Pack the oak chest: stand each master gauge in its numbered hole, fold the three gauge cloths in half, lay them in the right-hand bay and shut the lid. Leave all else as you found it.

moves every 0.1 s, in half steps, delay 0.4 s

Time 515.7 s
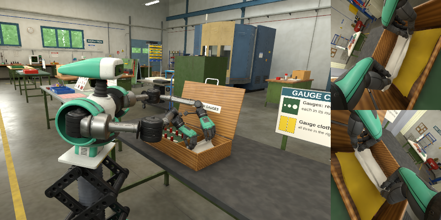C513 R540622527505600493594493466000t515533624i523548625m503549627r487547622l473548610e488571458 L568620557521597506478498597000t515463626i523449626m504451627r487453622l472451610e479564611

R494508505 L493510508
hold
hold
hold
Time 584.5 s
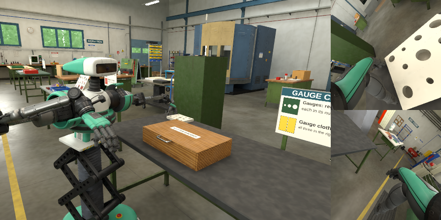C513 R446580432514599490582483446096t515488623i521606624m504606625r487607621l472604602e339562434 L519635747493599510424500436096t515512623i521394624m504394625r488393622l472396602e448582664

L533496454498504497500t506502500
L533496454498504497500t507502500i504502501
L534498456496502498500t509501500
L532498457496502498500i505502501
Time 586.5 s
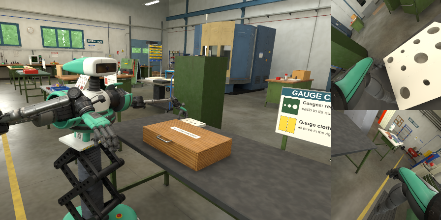C513 R446579433514599490582483446096t515488623i521606624m504606625r487607621l472604602e339562434 L543636711499600501423500437096t517511623i522397625m504394625r488393622l472396602e446587663

L513496485499502498500t503498500
Lt505498500i503504501
Lt504498500i503503500
Lt500498500i503502500
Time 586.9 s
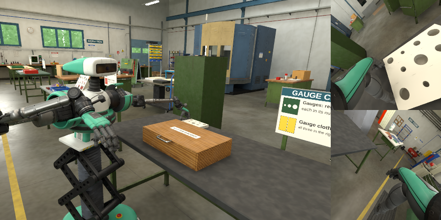C513 R446579433514599490582483446096t515488623i521606624m504606625r487607621l472604602e339562434 L547636705500600500423500436096t514510623i520400626m504394625r488393622l472396602e447585664

Lt504499501i503501500
L502496496t502499500
Lt501499501
Lt502500500i501501500
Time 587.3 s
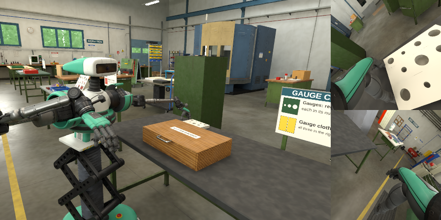C513 R446579433514599490582483446096t515488623i521606624m504606625r487607621l472604602e339562434 L549636703501600499423500436096t515510622i521402626m504394625r488393622l472396602e448585664

hold
Lt501502500i500501500
Lt499502500i499501501
Lt502503500i499502501
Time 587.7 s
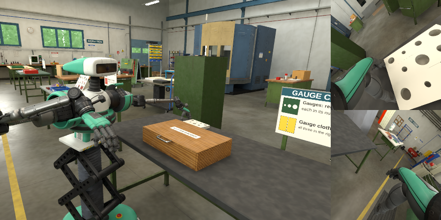C513 R446579433514599490582483446096t515488623i521606624m504606625r487607621l472604602e339562434 L549636703501600499423500436095t516508623i522403626m504394625r488393622l472396602e448585664

hold
Lt500502500i499494499
Lt500502500i499490498
Lt502502500i500491498
Lt499500500
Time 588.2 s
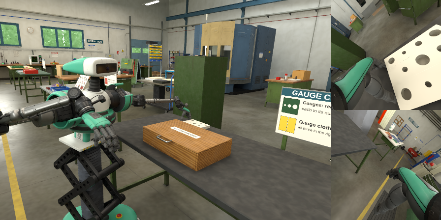C513 R446580432514599490582483446096t515488623i521606624m504606625r487607621l472604602e339562434 L549635703501600499423500437096t516510623i522403627m504394625r488393622l472396602e448585664

Lt498500500
hold
Li500499500
hold
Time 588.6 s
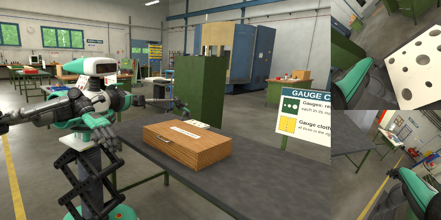C513 R446580432514599490582483446096t515488623i521606624m504606625r487607621l472604602e339562434 L549635703501600499423500437096t517513623i521396625m504394625r488393622l472396602e448585664

hold
hold
hold
hold
hold
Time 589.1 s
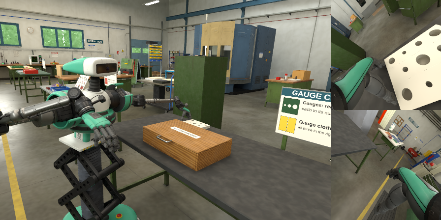C513 R446580432514599490582483446096t515488623i521606624m504606625r487607621l472604602e339562434 L549635703501600499423500437096t515513623i521395624m504394625r488393622l472396602e448585664

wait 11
L504500495
L509500488
L516498478499498498500
L523498467496498498500e510482500
L528498458496498498500t504500500e516476501
L532496450498498497500e516472501
L533496449498498497500t508500501e517470499
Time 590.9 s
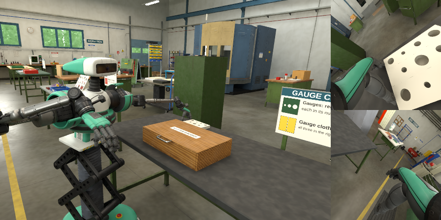C513 R446579433514599490582483446096t515488623i521606624m504606625r487607621l472604602e339562434 L550636702501600499423500436096t513513623i520395624m504394625r488393622l472396602e448584664

L533496449498498497500t509501501i504499500e522466498
L530496451496496498500t509501501i505499500e522468496
L533496449495496496500t511501501e522470493
L532496450496496495500t511501500e525468493
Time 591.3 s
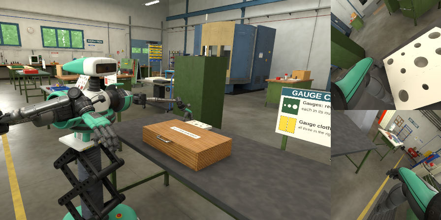C513 R446579433514599490582483446096t515488623i521606624m504606625r487607621l472604602e340562434 L553636696502600497424500435096t509511623i518394624m504394625r488393622l472396602e450581664

L532496450498496497500i503500500
L532496450496496498500t509501500
L532496453496496498500
L533496454498496497500
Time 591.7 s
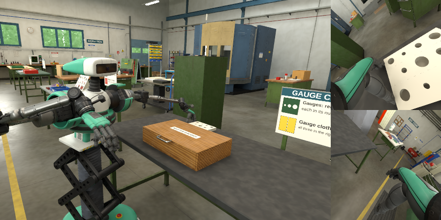C513 R446579433514599490582483446096t515488623i521606624m504606625r487607621l472604602e340563434 L559636686504600495426499432096t513512623i521394624m504394625r488393622l472396602e455575663

L532496453498496497500
L533496451496496498500i501500500
L535496450495496496500
L535496450496496498500
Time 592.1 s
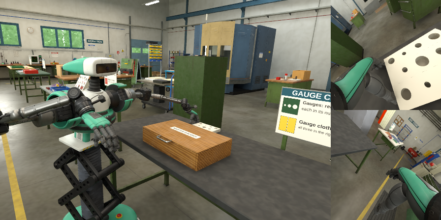C513 R446579433514599490582483446096t515488623i521606624m504606625r487607621l472604602e339562434 L565636678505600493428499430096t516512623i522394624m504394625r488393622l472396602e460570661

L533496451496496498500t506501500e532490475
L534496453496496498500e532496473
L534496453496496498500
L535496450496496498500t507501500
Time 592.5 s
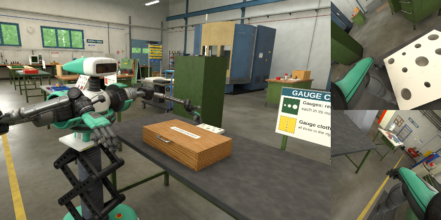C513 R446579433514599490582483446096t515488623i521606624m504606625r487607621l472604602e339562434 L570636671507599492430499428096t516512623i521394624m504394625r488393622l472396602e466567658

L535496450498496497500
L532496453498496497500
L530496457496496498500t506502500i503501500
L526496462496496498500
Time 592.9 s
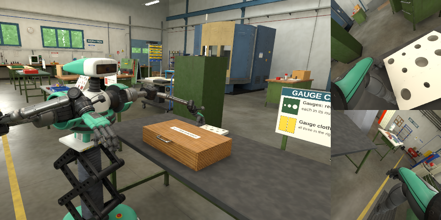C513 R446579433514599490582483446096t515488623i521606624m504606625r487607621l472604602e340563434 L576636662508599490433498426096t516512623i521394624m504394625r488393622l472396602e472565653

L524498466i503501500
L523496467498498497500t504501500i502503501
L523496467496498498500i502505502
L523498467497498500500i502506502
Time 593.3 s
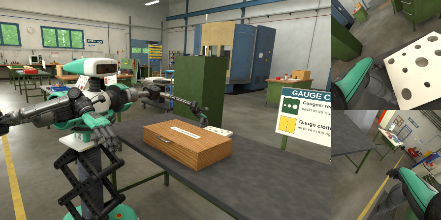C513 R446579433514599490582483446096t515488623i521606624m504606625r487607621l472604602e340563434 L581636655509599488436497424096t516513623i521394624m504394625r488393622l472396602e478564648

L521498471499498498500i502507502
L518498471t505500500
L514498479497500500500t505499500i503507502
L509498483497500500500i503508503
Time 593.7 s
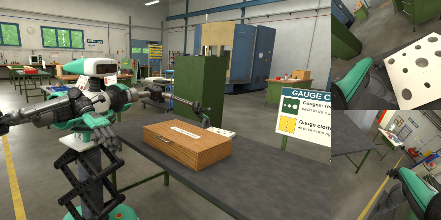C513 R446579433514599490582483446096t515488623i521606624m504606625r487607621l472604602e340563434 L585636650510599487437496422096t516513623i521396624m504394625r488393622l472396602e482564643

Lt506499501i503509503
Lt506498501
Li502506501
Li502503500
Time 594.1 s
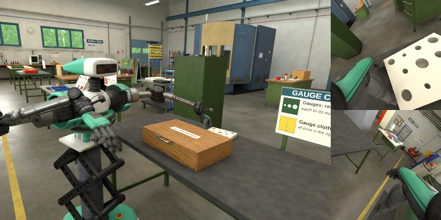C513 R446579433514599490582483446096t515488623i521606624m504606625r487607621l472604602e340563434 L587636647511599487439496421096t515514622i520398625m504394625r488393622l472396602e484564640

L504498495t503498501i502501500
Li502499500
Lt501498500i501500500
Li501500500
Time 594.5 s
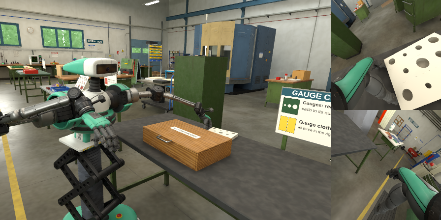C513 R446579433514599490582483446096t515488623i521606624m504606625r487607621l472604602e340563434 L587636646511599487439496421096t517513623i521404627m504394625r488393622l472396602e484564640

Lt500498500i500499500
Lt502499500
Li499500500
Li499500499
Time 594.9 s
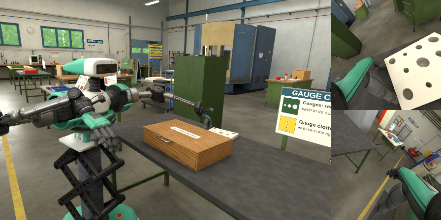C513 R446580432514599490582483446096t515488623i521606624m504606625r487607621l472604602e340563434 L588636646511598487438496421096t518512623i522403626m504394625r488393622l472396602e485564639

Lt500499500i499497499
Li500493498
L500498500t500498500i500493499
Lt498500500
Lt497502500
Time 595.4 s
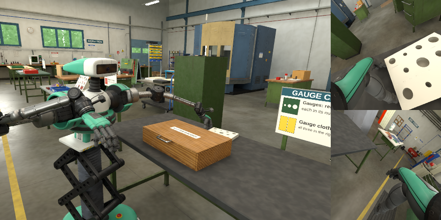C513 R446580432514599490582483446096t515488623i521606624m504606625r487607621l472604602e340563434 L588636646511598486438496422096t518511623i521402626m504394625r488393622l472396602e485564639

Lt498503500
hold
hold
hold
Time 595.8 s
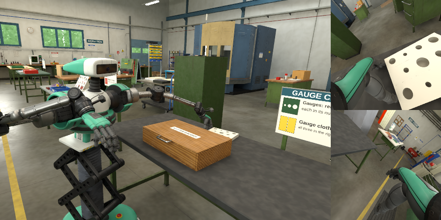C513 R446580432514599490582483446096t515488623i521606624m504606625r487607621l472604602e340563434 L588636646511598486438496422096t517510623i521395625m504394625r488393622l472396602e485564639

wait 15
L497496502
L492490506
L485480514
L482470519
L476458521
L470450521
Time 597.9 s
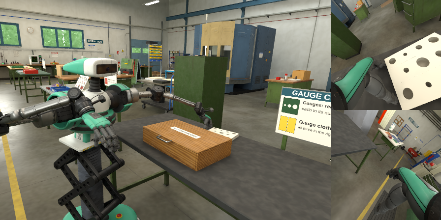C513 R446580432514599490582483446096t515488623i521606624m504606625r487607621l472604602e340563434 L588635646511598486438496421096t515512623i521396625m504394625r488393622l472396602e484564640

L464436515
L461424508
L460416504
L458416502
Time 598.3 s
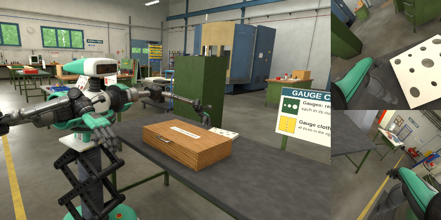C513 R446580432514599490582483446096t515488623i521606624m504606625r487607621l472604602e340563434 L585631648511598487438496421096t515512623i521396625m504394625r488393622l472396602e480562645

L456418502501502502500
L452420500503502500500
L448424495504502499500
L443426491506502498500
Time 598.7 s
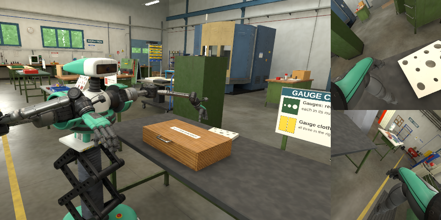C513 R446580432514599490582483446096t515488623i521606624m504606625r487607621l472604602e340563434 L578617651512598487438496421096t515512623i521396625m504394625r488393622l472396602e471563654

L437430488510504497500
L435434485512506496500
L430440481516508495500
L427444478518508494500
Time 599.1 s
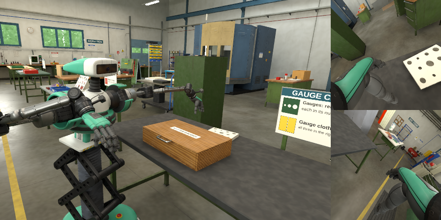C513 R446580432514599490582483446096t515488623i521606624m504606625r487607621l472604602e340563434 L567599651512599488438498422096t515512623i521396625m504394625r488393622l472396602e464566659

L424448478518508494500
L423450476518508494500
L422452475519508492500
L424452473519510492500
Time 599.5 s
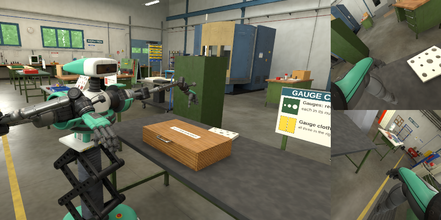C513 R446580432514599490582483446096t515488623i521606624m504606625r487607621l472604602e340563434 L554585649516599496435507424096t515512623i521396625m504394625r488393622l472396602e456570663

L424452473521510494500
L424452473521508494500
L425454475518508494500e492514499
L430456476516508495500e494510499
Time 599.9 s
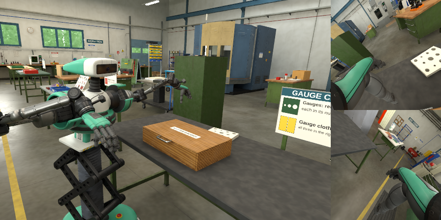C513 R446580432514599490582483446096t515488623i521606624m504606625r487607621l472604602e340563434 L539575644522597508432521430096t515512623i521396625m504394625r488393622l472396602e449574666

L446466483513506497500e496500501
L466478489509504498500e491488505
L484494492
L496496495503502500500
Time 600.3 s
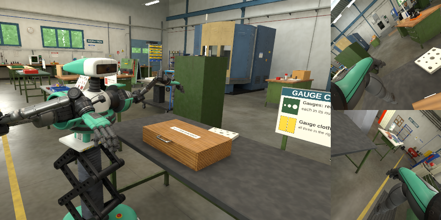C513 R446580432514599490582483446096t515488623i521606624m504606625r487607621l472604602e340563434 L524565640529594520430535438096t515512623i521396625m504394625r488393622l472396602e445577666

hold
L500500500500500500500
hold
hold
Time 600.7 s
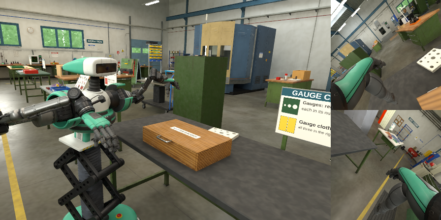C513 R446580432514599490582483446096t515488623i521606624m504606625r487607621l472604602e339562434 L516560637532591525429541442096t515512623i521396625m504394625r488393622l472396602e443576667

hold
hold
hold
hold
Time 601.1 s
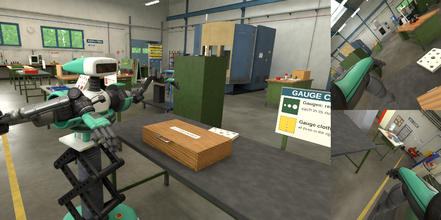C513 R446580432514599490582483446096t515488623i521606624m504606625r487607621l472604602e339562434 L516560637532591526429541442096t515512623i521396625m504394625r488393622l472396602e443576667

L500498500
hold
hold
hold
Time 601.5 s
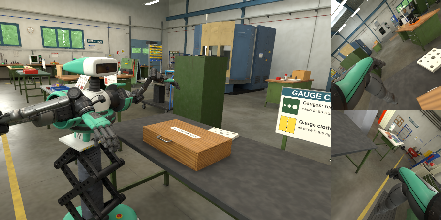C513 R446580432514599490582483446096t515488623i521606624m504606625r487607621l472604602e339562434 L516560637532591526429541442096t515512623i521396625m504394625r488393622l472396602e443576667

hold
hold
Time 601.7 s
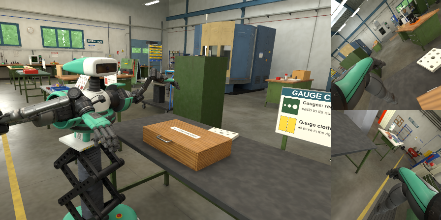C513 R446580432514599490582483446096t515488623i521606624m504606625r487607621l472604602e339562434 L516560637532591526429541442096t515512623i521396625m504394625r488393622l472396602e443576667

hold
hold
hold
hold
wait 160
done
